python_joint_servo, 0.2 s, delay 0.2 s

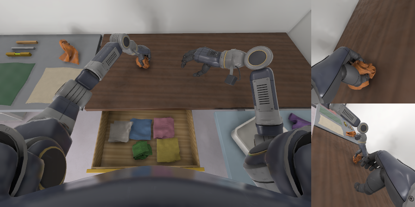R joints 63 42 -60 105 81 -73 -38, 482 -150 982, 21 33 -92, 49 78 39, 50, tips 15 14 124, 21 79 125, 4 80 125, -13 80 122, -28 82 109. L joints 14 59 -56 48 61 -54 -27, 666 64 833, 3 0 -100, -71 71 -2, 15, tips 15 -30 125, 21 -61 125, 4 -60 126, -13 -55 122, -27 -56 109. Torso joints 572. Base. Head 0 63. Camera 97 -1 1413, 45 0 -89, 0 -100 0
right.servo_j([1.098, 0.740, -1.056, 1.827, 1.412, -1.271, -0.663])
right.gripper.move(0.050)
right.move_thumb(0.015, 0.014, 0.124)
right.move_index(0.021, 0.079, 0.125)
right.move_middle(0.004, 0.080, 0.125)
right.move_ring(-0.013, 0.080, 0.122)
right.move_little(-0.028, 0.082, 0.109)
left.servo_j([0.253, 1.022, -0.986, 0.832, 1.056, -0.945, -0.471])
left.gripper.move(0.015)
left.move_thumb(0.015, -0.030, 0.125)
left.move_index(0.021, -0.061, 0.125)
left.move_middle(0.004, -0.060, 0.126)
left.move_ring(-0.013, -0.055, 0.122)
left.move_little(-0.027, -0.056, 0.109)
torso.move(0.572)
base.move(0.000, 0.000, 0.000)
head.move(0.001, 1.101)

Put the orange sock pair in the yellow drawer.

right.servo_j([1.098, 0.739, -1.056, 1.827, 1.412, -1.271, -0.664])
left.servo_j([0.280, 1.034, -1.000, 0.887, 1.053, -0.978, -0.435])
left.gripper.move(0.013)
left.move_thumb(0.015, -0.032, 0.124)
left.move_index(0.021, -0.060, 0.125)
left.move_middle(0.004, -0.059, 0.125)
left.move_ring(-0.013, -0.055, 0.121)
left.move_little(-0.028, -0.056, 0.109)
head.move(0.000, 1.101)
